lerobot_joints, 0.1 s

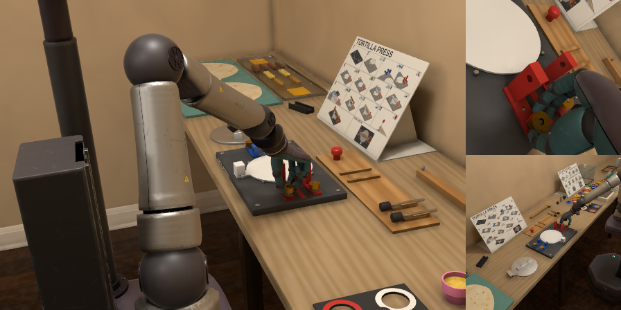R joints -81 25 -34 105 2 20 20, 398 401 50, 0 0 -100, 86 52 0, 20, tips 15 29 124, 24 63 125, 7 64 125, -9 40 64, -21 40 57. Torso joints 581. Base. Camera -12 -822 682, 20 90 -39, 97 -25 -7
{"j1.pos": -80.7, "j2.pos": 24.6, "j3.pos": -34.4, "j4.pos": 104.6, "j5.pos": 2.0, "j6.pos": 19.7, "j7.pos": 20.4, "grip.pos": 21, "thumb_x.pos": 15.1, "thumb_y.pos": 28.6, "thumb_z.pos": 124.1, "index_x.pos": 23.9, "index_y.pos": 62.9, "index_z.pos": 125.3, "middle_x.pos": 6.5, "middle_y.pos": 64.0, "middle_z.pos": 125.0, "ring_x.pos": -9.5, "ring_y.pos": 40.5, "ring_z.pos": 63.6, "little_x.pos": -21.0, "little_y.pos": 39.5, "little_z.pos": 57.1, "t1.pos": 580.7, "forward.pos": 0.0, "left.pos": 0.0, "turn_left.pos": 0.0}

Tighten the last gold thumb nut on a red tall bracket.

{"j1.pos": -98.0, "j2.pos": 34.3, "j3.pos": -53.2, "j4.pos": 100.0, "j5.pos": 0.0, "j6.pos": 31.2, "j7.pos": 48.2, "grip.pos": 4, "thumb_x.pos": 17.2, "thumb_y.pos": 48.3, "thumb_z.pos": 118.1, "index_x.pos": 22.7, "index_y.pos": 54.8, "index_z.pos": 122.6, "middle_x.pos": 5.9, "middle_y.pos": 55.5, "middle_z.pos": 121.6, "ring_x.pos": -9.5, "ring_y.pos": 40.5, "ring_z.pos": 60.8, "little_x.pos": -20.5, "little_y.pos": 39.5, "little_z.pos": 54.8, "t1.pos": 580.6, "forward.pos": 0.0, "left.pos": 0.0, "turn_left.pos": 0.0}
